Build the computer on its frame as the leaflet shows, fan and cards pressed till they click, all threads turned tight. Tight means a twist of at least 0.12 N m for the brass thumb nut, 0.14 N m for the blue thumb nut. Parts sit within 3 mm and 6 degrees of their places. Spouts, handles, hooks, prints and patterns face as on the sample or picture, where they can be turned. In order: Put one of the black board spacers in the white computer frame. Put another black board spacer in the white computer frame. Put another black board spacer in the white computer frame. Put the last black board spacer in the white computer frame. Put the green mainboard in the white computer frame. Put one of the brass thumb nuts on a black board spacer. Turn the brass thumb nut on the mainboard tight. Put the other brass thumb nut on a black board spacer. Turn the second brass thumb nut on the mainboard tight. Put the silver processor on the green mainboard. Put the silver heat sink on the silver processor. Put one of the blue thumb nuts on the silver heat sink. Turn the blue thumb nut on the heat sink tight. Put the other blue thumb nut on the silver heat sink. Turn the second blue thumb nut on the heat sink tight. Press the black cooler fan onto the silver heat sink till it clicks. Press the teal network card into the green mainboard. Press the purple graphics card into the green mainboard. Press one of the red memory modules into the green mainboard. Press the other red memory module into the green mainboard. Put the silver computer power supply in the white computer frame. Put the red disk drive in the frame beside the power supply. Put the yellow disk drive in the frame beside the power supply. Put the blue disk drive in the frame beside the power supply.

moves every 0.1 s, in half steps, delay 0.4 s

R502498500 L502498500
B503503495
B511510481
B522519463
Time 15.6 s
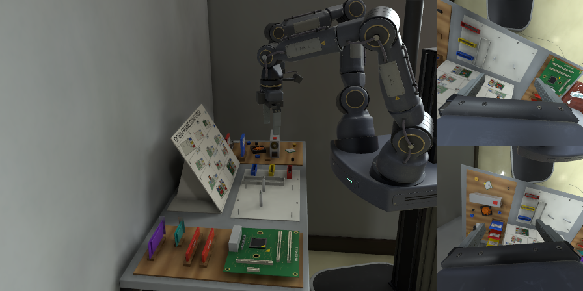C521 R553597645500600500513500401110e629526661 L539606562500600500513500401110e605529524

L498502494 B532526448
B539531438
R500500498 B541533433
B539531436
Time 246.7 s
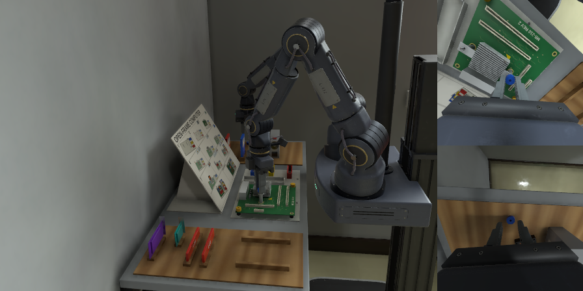C521 R529663704500600500600500494032e581554673 L528658554500600500522500402019e555533521

L504500494499616498500
L504500492497616499500
L504500492498616501500
L504500492498616501500
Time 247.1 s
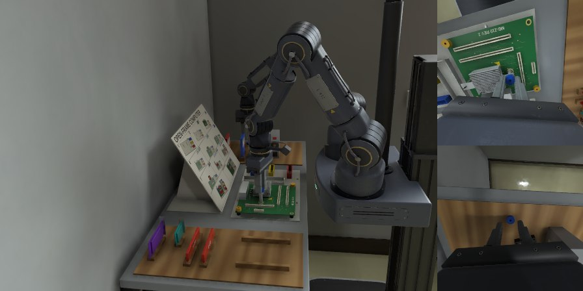C521 R529663704500600500600500494032e581554673 L528658554500600501443501418019e551535514

L504500492498614501500
L501500491498616501500
L501500491500614500500
L501500491500614500500
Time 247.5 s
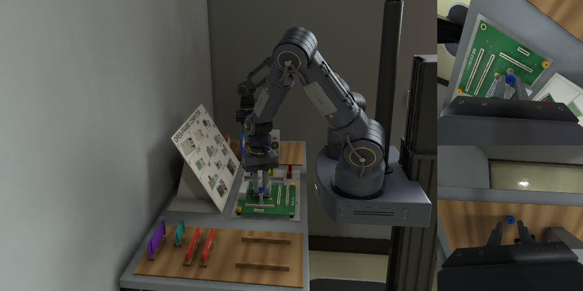C521 R529663704500600500600500494032e581554673 L528658555500600501401500488019e547538508

L500500494501616502500
L500500494499618503500
L500500494501612502500
L500500494501598502500
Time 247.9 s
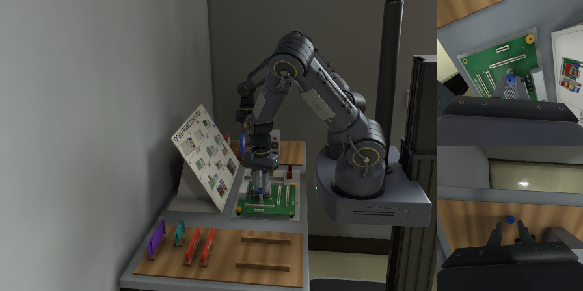C521 R529663704500600500600500494032e581554673 L529658554501600501423500564019e544542502

L500500494501578502510
L499500496500544500507
hold
hold
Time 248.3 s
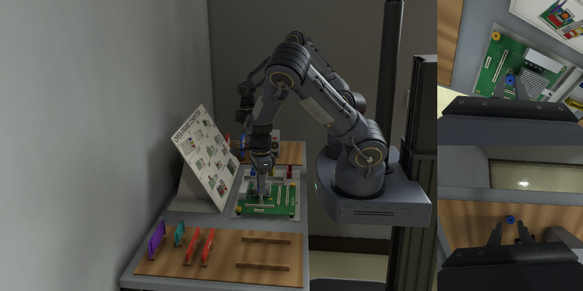C521 R529663704500600500600500494032e581554673 L529658554501600501495499600019e541546497

hold
hold
hold
hold
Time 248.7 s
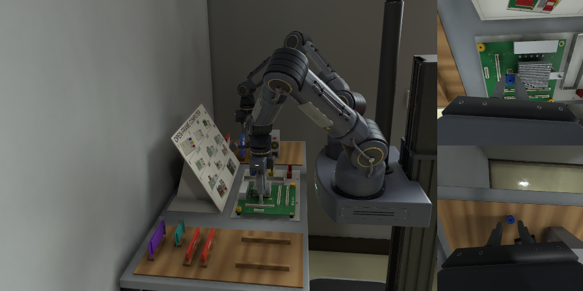C521 R529663704500600500600500494032e581554673 L529658554501600501532499595019e540548495

hold
L503498497500472500500e501498502
L503498497500440500500
L501500497500410500500
L501500497498394501500
L502500499498388501500
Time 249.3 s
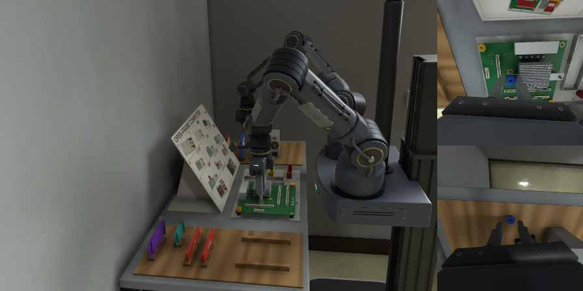C521 R529663704500600500600500494032e581554673 L528658554501600501531499595026e540548495

L504498499500386500500
L503498497500384500500
L501498497500382500500
L502500499500384500500
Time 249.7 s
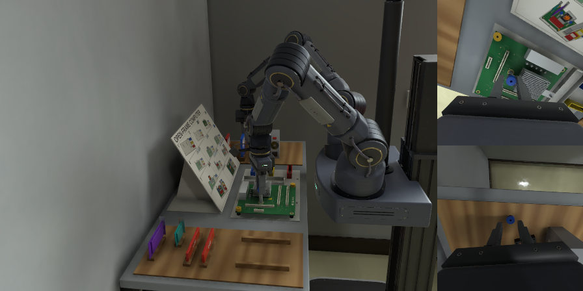C521 R529663704500600500600500494032e581554673 L528658554500600500474500597026e542545498

L502500499500384500500
L504498499499384498500
L501498497499384498500
L501500497500386500500e512490523
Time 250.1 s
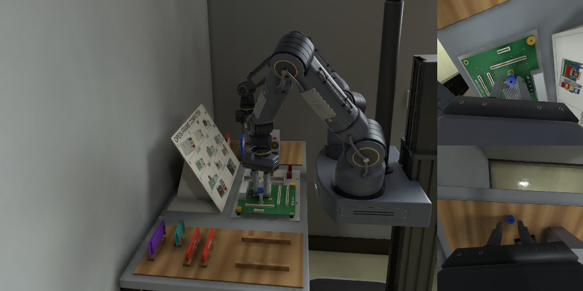C521 R529663704500600500600500494032e581554673 L529658554500600500412500547026e545540504

L502500499500384500500
L502498499500382500500
L502498499500386500500
L502498499500386500500
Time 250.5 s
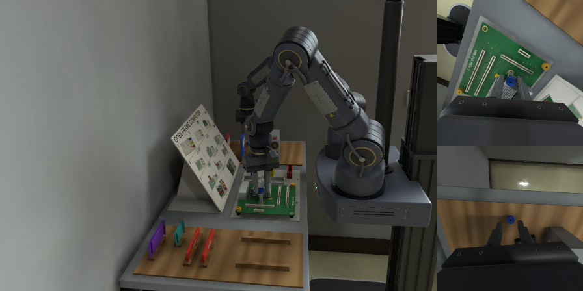C521 R529663704500600500600500494032e581554673 L529658554501600500406501466026e549537510

L501500497499384498500
L499500498500384500500
L501500497500384500500
L504498499500384500500
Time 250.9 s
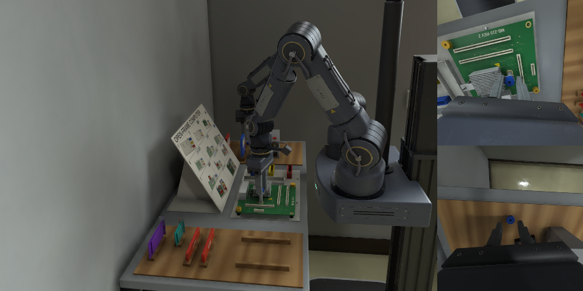C521 R529663704500600500600500494032e581554673 L529658554500600501461501408026e552534515

L501498497499384498500
L501500497499386498500
L501500497500386500500
L501500497498384501500e519498538
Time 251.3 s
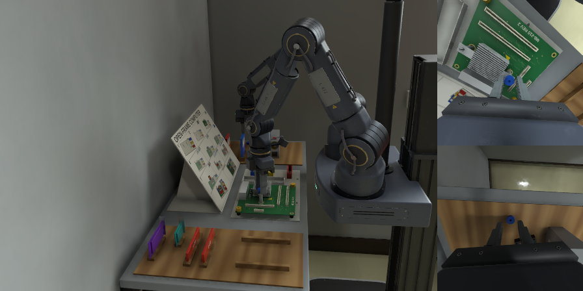C521 R529663704500600500600500494032e581554673 L529658554500600501542500409026e556532523

L501498497500388500500
L501498497500404500500
L502498499500424500494
L502500499500456500500
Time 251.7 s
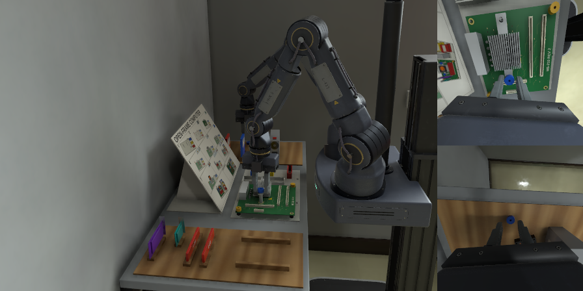C521 R529663704500600500600500494032e581554673 L529658554501600501596500471026e560531531

hold
L501500497500498500494
L503500497500508500494
L503500497500532500500
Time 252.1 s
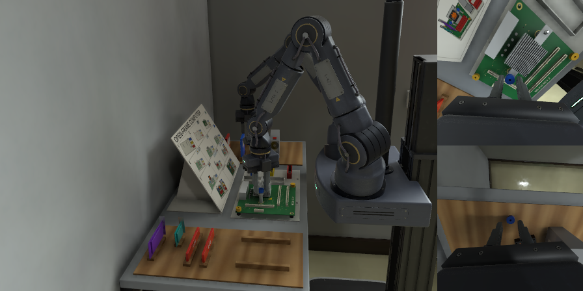C521 R529663704500600500600500494032e581554673 L529658554500600501592499539026e564531537

L503500497500558500494
L503500497500588500500
L504500499500606500500
L504500499500616500500
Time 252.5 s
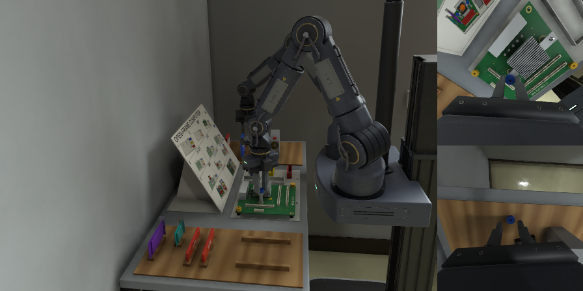C521 R529663704500600500600500494032e581554673 L529658554500600501590500545020e565531538

L504500499502616499500
L506500498502620499500
L506500498502620499500
L506500498500616500500e473510456
